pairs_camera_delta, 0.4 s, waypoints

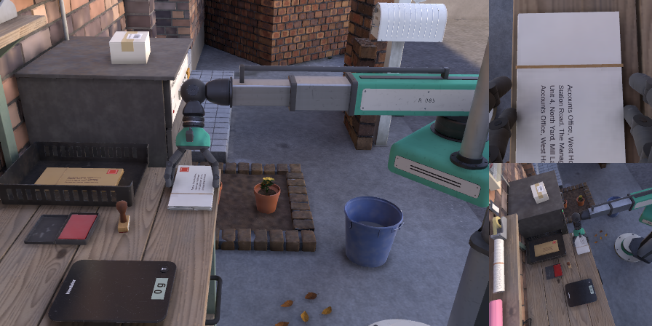R -141 53 1286, -1 100 1, -100 -1 -1, 109, tips 18 -62 147, 18 62 147, -18 62 150, -18 -64 150. Camera 674, 2 -89 -46

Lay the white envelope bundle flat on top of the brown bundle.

position x=+2 y=-77 z=-41 rotation rx=-0.1 ry=+0.0 rz=+0.0 grip=+1 index index_x=+0 index_y=+1 index_z=+0 middle middle_x=+0 middle_y=-14 middle_z=+2 ring ring_x=+0 ring_y=+13 ring_z=+3
